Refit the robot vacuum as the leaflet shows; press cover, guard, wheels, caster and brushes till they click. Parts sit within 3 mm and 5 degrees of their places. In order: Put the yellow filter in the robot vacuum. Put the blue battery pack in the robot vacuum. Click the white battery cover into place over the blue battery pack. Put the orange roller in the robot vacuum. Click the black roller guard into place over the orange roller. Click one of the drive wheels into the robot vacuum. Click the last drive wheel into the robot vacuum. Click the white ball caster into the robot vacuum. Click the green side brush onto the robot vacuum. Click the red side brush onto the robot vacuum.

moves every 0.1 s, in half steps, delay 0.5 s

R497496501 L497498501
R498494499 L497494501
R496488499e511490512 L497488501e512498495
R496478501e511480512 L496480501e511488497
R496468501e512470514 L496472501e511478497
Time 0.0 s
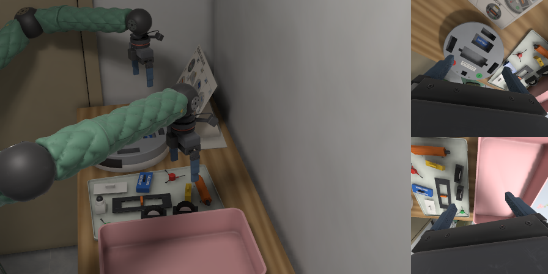C530 R484722584500600500549500413110e407654483 L443716723500600500549500413110e330680778

R496462501e512464514 L496464501e512472495
R497456501e510458514 L498454499e512466495
R498446499e510454514 L498446499e513462493
R498446499e510454514 L496446501e512462495
R496448501e510454514 L496450501e512462495
R496454501e512456514 L497456501e512464495
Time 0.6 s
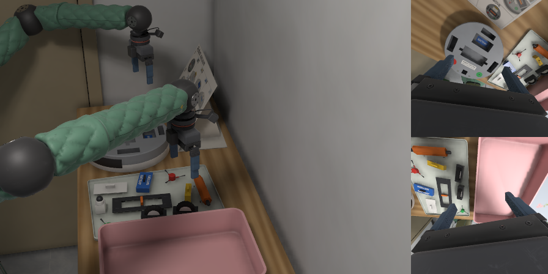C530 R484719584500600500549500413110e407650483 L443713723500600500549500413110e330676778

R497456501e512458514 L497458501e512466495
R497454501e512456514 L497454501e512464495
R496454501e510456514 L496454501e512464495
R496454501e510456514 L496456501e512464495
R496458501e512460514 L496460501e512468495
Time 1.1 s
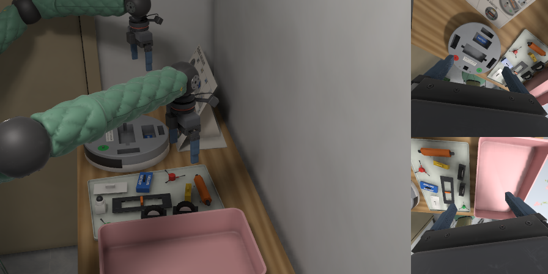C530 R484705584500600500549500413110e407639483 L443700723500600500549500413110e330665778

R497458501e512460514 L497458501e514468496
R498458499e513460512 L497458501e514468496
R498454499e512458514 L497456501e512466495
R496456501e512458514 L496458501e512466495
R496456501e512456514 L496456501e512466495
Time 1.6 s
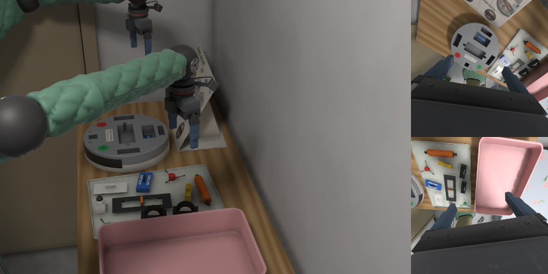C530 R484694584500600500549500413110e407628483 L443689723500600500549500413110e330653778

R496458501e512456514 L496458501e514466496
R496454501e512456514 L496456501e514464496
R496452501e512456514 L497454501e514462494
R497452501e512456514 L497454501e514464494
R497454501e512456514 L496456499e514466494
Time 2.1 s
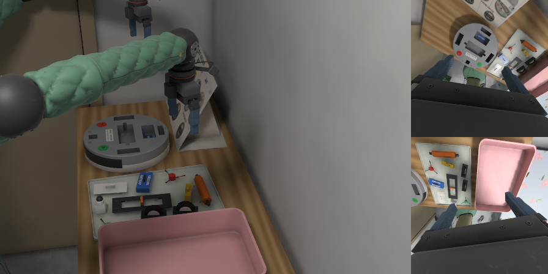C530 R484683584500600500549500413110e407617483 L443678723500600500549500413110e330643778

R496456501e512456514 L496456499e514464496
R496456501e512456514 L496456501e512464495
R496454499e512456514 L496456501e512466495
R496454499e512456514 L496456501e514466494
R496456501e514456515 L497456501e514464494
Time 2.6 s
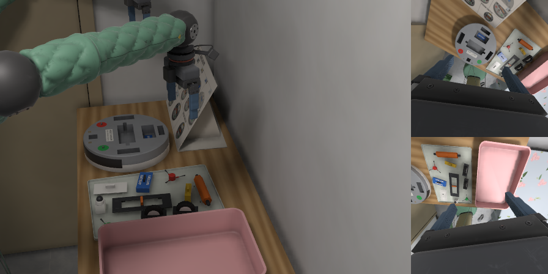C530 R484673584500600500549500413110e407606483 L443668724500600500549500413110e330632778

R496458501e514456517 L497458501e514464494
R497460501e514458517 L497460501e514468496
R497466501e516462516 L496466501e514472496
R496474501e516470516 L496476501e513478498
R496484501e514482515 L496486501e514490496
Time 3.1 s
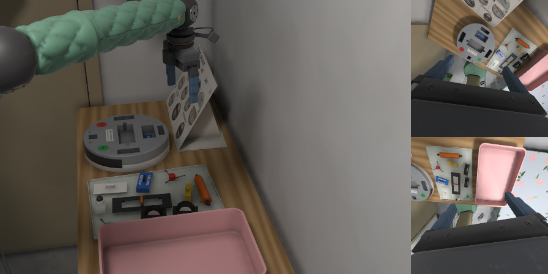C530 R484661584500600500549500413110e406594483 L443656723500600500549500413110e330620778

hold
hold
hold
hold
hold
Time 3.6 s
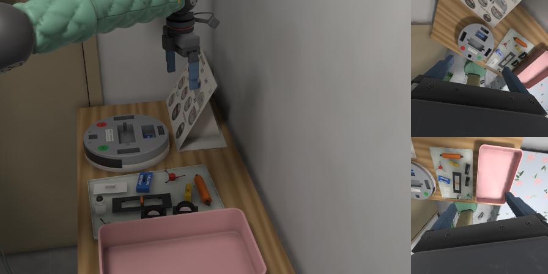C530 R484652584500600500549500413110e407585483 L443647723500600500549500413110e330610778

hold
R496494499
R497494497
R497494497
R495494494
R496492492501502498500
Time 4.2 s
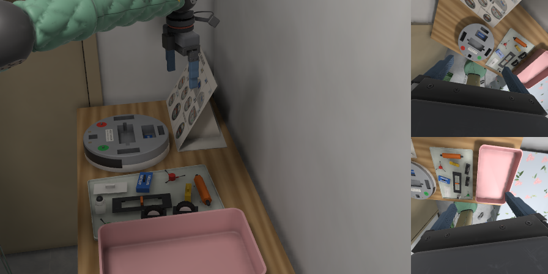C530 R484652584500600500549500413110e407584483 L443646723500600500549500413110e330610778

R497492491e504496508
R495492488503502499500e503494509
R496492486
R497490484500502500500
R497490482500502500500e503498505
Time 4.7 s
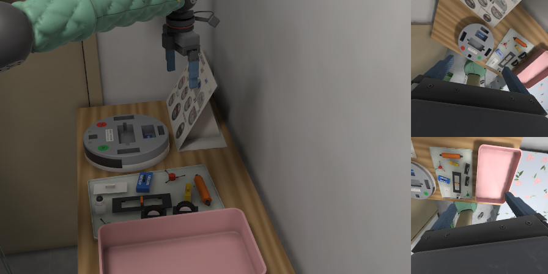C530 R484651583500600500549500413110e407584482 L443646723500600500549500413110e330610778

R497490482503504499500e499496502
R496490480e498498499
R496490478503502499500e499500497
R495490475503502499500e499502497
R495488475503504499500e497502497
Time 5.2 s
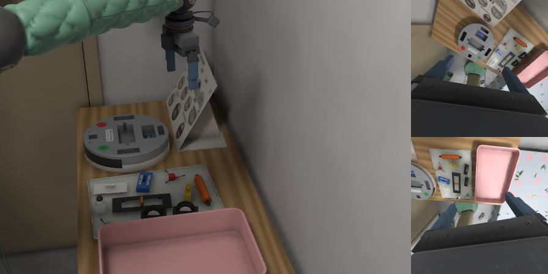C530 R484650580501600501547501412110e404585479 L443646723500600500549500413110e330610778

R496490474503504499500e497504495
R496490472504504499500e495502494
R494490471504504499500e494502494
R494490471504504499500e494504492
R494492471504504499500e494506492
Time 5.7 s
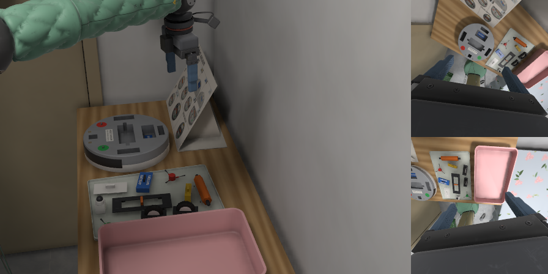C530 R484649574502600504545503411110e400586475 L443646723500600500549500413110e330610778

R493492468504504499500e493506489
R493492468504504499500e493508489
R493492468504504499500e493508489
R493496468504504499500e493512487
R493496468504504499500e492514485
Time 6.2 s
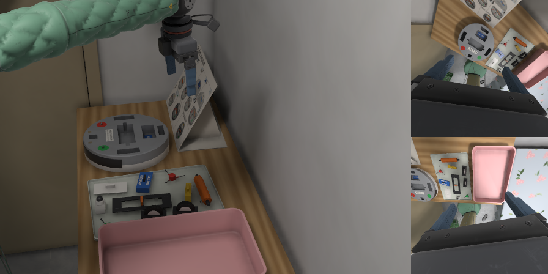C530 R484647566502600508542506409110e395588469 L443646723500600500549500413110e330610778

R491496468506504500500e492514485
R491496468506504500500e492516485
R491498470506504500500e492518485
R491502470506502500500e494520486
R490500472506502500500e494520486
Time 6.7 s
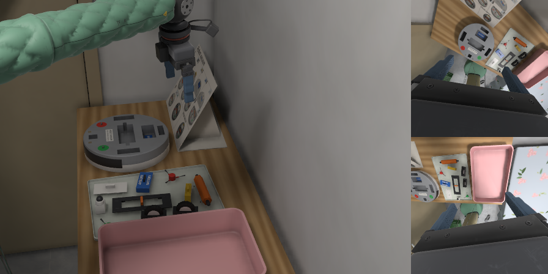C530 R483646557503599513538510408110e390592463 L443646723500600500549500413110e330610778

R492502472508502500500e494522486
R491504474508502500500e497526484
R491504476509502499500
R490506478509502499500
R490508480508502500500
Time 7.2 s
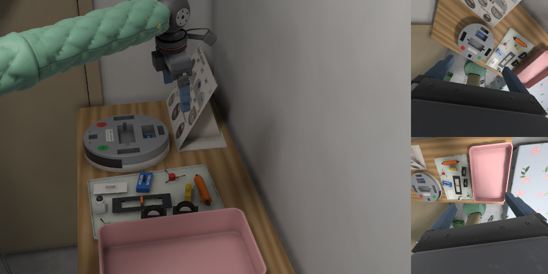C530 R482647549504598519536516408110e384598456 L443646723500600500549500413110e330610778

R491508482508502500500e504534489
R490508484508500500500e506540487
R492510487508500500500e509546486
R490510491508498500500e511546487
R492512493510498501500e512546489
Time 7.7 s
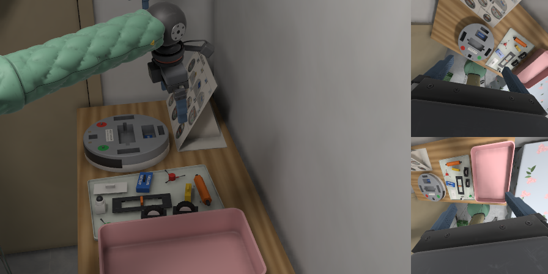C530 R481649542504596527534524409110e379606449 L443646723500600500549500413110e330610778

R491510495510498501500e514548490
R492512500508498500500e518554491
R491510503509496499500e519552493
R492510506509496499500e521554494
R491508508509496499500e521556494
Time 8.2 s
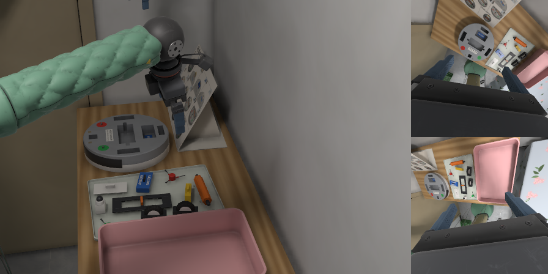C530 R479653539504594535534532412110e376615444 L443646723500600500549500413110e330610778

R493510510508494500500e526554498
R492510512508494500500e527552500
R493508515507494498500e529548503
R493506517507494498500e529552503
R493504521509492499500e534550506
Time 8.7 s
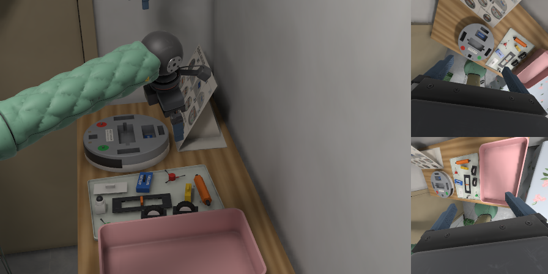C530 R478656539503590543536539416110e375625441 L443646723500600500549500413110e330610778

R493504521509492499500e530548505
R495504523507492498500e533544508
R494502525505492497500e534538511
R493500527505492497500e538536514
R495498530507492498500e536534513
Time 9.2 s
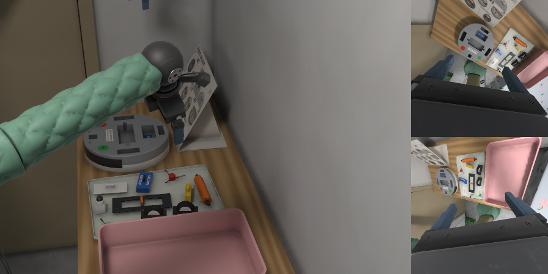C530 R477660542501587550541545421110e377635439 L443646723500600500549500413110e330610778

R497496530507494498500e536534513
R497494530506494500500e539530516
R499492531505494497500e537524516
R499492531505496497500e538520518
R500490534505496497500e538520518
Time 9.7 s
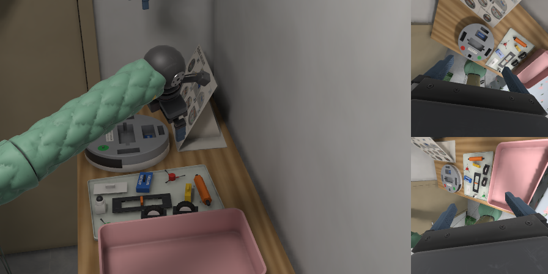C530 R477661548498584555547549427110e382645440 L443646723500600500549500413110e330610778

R501488532e540518519
R501488532505498497500e538514518
R500486534505496497500e536512520
R501484532
R500484534503498499500
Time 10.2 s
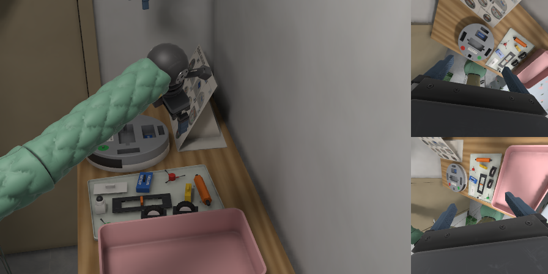C530 R477660556497581559552552432110e388651443 L443646723500600500549500413110e330610778

R499484535503498497500
R499486535501496498500
R499488537
R499490537498496499500e542496528 Le515504492
R500492540496496501500e543492530
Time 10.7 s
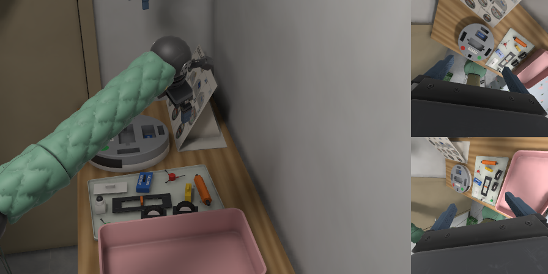C530 R478657566496578562555554436110e394654446 L443646723500600500549500413110e330610778

R499494544494496500500e545484537
R499500550491496501500e551482539
R501502551489496503500e552476542
R500502546489496503500e548474540
R500504540489498503500e544476539
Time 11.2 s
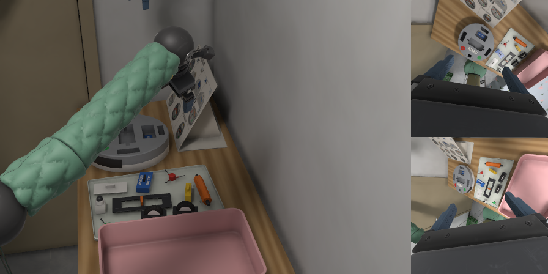C530 R479655574495578562557553437110e401654451 L443646723500600500549500413110e330610778

R497504537486498504500e544470541
R497502535484498503500e542466540
R498502533485498502500e539462542
R499502531485500500500e535462541
R499500529484500499500e537464543
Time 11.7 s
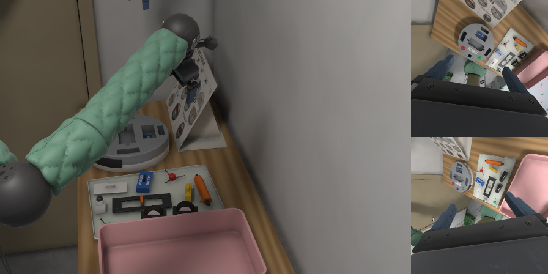C530 R480656586491583555558549435110e412649458 L443646724500600500549500413110e330610778

R499498525484500499500e533462542
R500496521485502500500e528462538
R499494516485502500500e524458537
R500494515484502497500e522456536
R500494513484502497500e522462536
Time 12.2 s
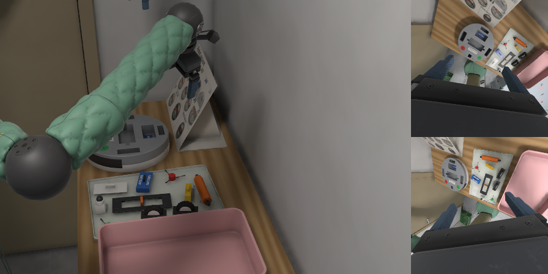C530 R481658595489590543558541429110e420641467 L443646723500600500549500413110e330610778

R500492513486502498500e520462536
R499492510486504498500e516460535
R500490506487504496500e513460531
R501490504489504496500e513464531
R501490503489504496500e511464531
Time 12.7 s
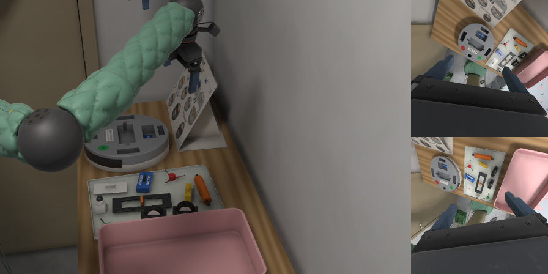C530 R482658600490595529557529423110e425631474 L443646723500600500549500413110e330610778

R502490501489504496500e511464531
R502488501489504496500e511466531
R500488500490502497500e510470528
R500490500490502497500e508470528
R500488500490504497500e508470528
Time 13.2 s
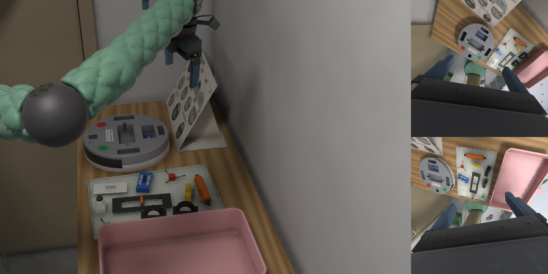C530 R483657602493598518555519419110e427621480 L443646723500600500549500413110e330610778

R499488497492504498500e507474525
R499490496492504498500e507478523
R499490497493502496500e507480523
R498490499495502496500e507480523
R499492497494502498500e508482521
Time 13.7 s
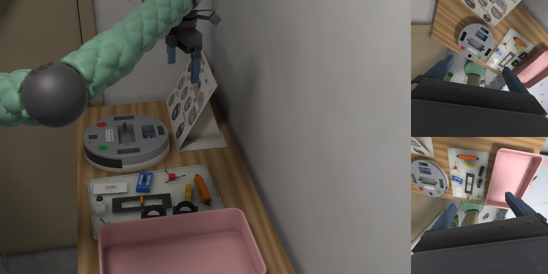C530 R484655601496600509553509416110e427613484 L443646723500600500549500413110e330610778

R499490497496502499500e508484521
R498492499496502499500
R498494499
hold
hold
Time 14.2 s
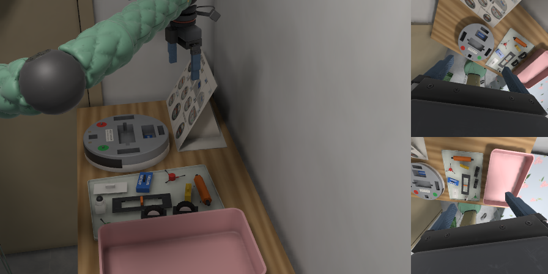C530 R485653601499600503551503414110e426608487 L443646723500600500549500413110e330610778

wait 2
R496494501
R493492502
hold
R493494502
hold
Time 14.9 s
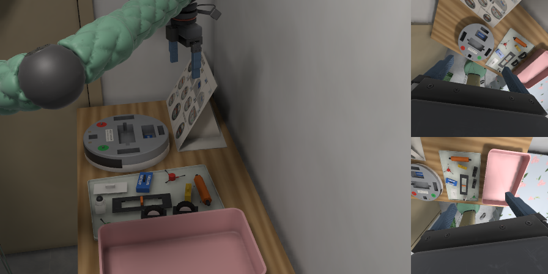C530 R485652600499600501550501413110e426606488 L443646723500600500549500413110e330610778

hold
hold
R496506513498498499460e520504523
R495520528499492497460e532518531
R497552537500486500460e535522534
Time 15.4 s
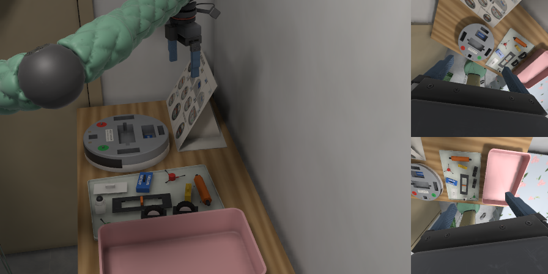C530 R485652600499600501550501413110e426605488 L443646723500600500549500413110e330610778

R497582537500480500460e535524536
R497598537500476500460e535524536
R496604532500476500460e535528536
R495602530501474498477e535528536
R493606529501472498500e534528538
R495604528502472501500e535530541
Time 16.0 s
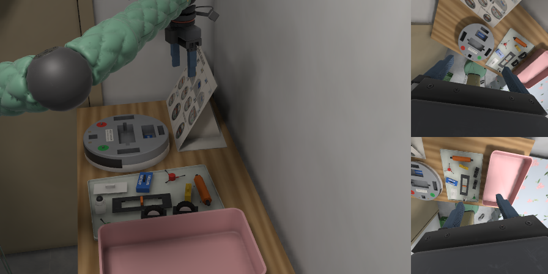C530 R485655604500600500553500415072e429608491 L443646723500600500549500413110e330610778

R495608528502472501500e537536543
R498604527501472498500e536536545
R496604526500470500500e536536547
R496604526500470500500e536536551
R496602526501472498500e536538553
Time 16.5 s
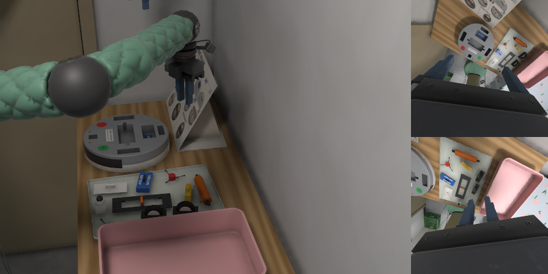C530 R485685614500600499572499431024e436615497 L443646723500600500549500413110e330609778

R496602526501472498500e535540555
R496604526500472500500e534544557
R498602527500472500500e533544561
R497602530502474501500e533546563
R499602531503476499500e531548567
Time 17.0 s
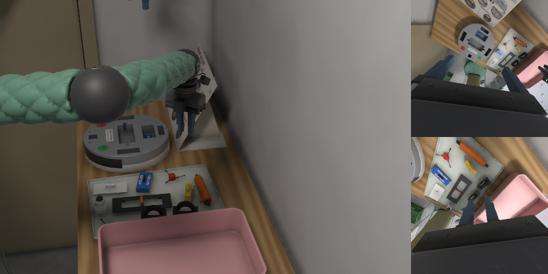C530 R484712620499600500587500451024e444624506 L443646723500600500549500413110e330609778

R496600532501476498500e531558568
R496588532501480498500e526574556
R497574530500484500500e521576546
R498552520500488500500
R498532514501492498500
